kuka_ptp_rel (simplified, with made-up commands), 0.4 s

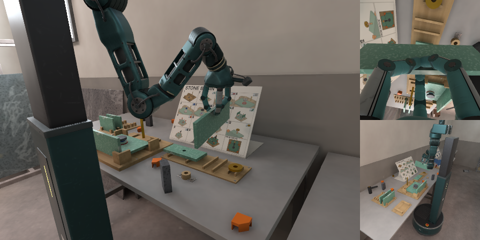R joints 59 9 130 36 -107 163, 316 -221 212, 8 19 -98, -96 29 -3, 5, tips 0 -5 148, 6 4 149, -17 10 153. Torso joints 760. Base. Camera -255 -656 383, 65 71 -26, 72 -69 -7

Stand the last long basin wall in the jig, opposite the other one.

PTP_REL {A1 -5.96, A2 -10.34, A3 9.66, A4 14.38, A5 -4.35, A6 -5.60}
GRIP(27.4)
